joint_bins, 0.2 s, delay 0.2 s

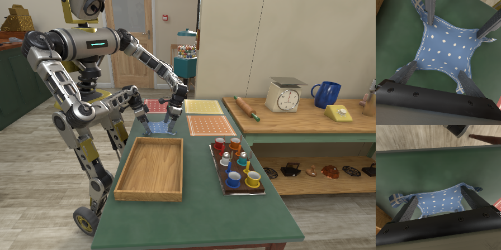R joints 42 9 -90 105 25 -82 53, 290 91 16, 27 24 -93, -67 74 0, 106. L joints 40 37 -60 91 71 -88 -93, 382 151 15, -23 -22 -95, -68 73 0, 103. Torso joints 428. Base. Camera 909 -700 543, -38 80 -46, 89 45 4

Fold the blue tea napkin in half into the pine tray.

127 127 127 129 126 126 130 252 128 128 128 127 128 128 128 241 128 128 128 128
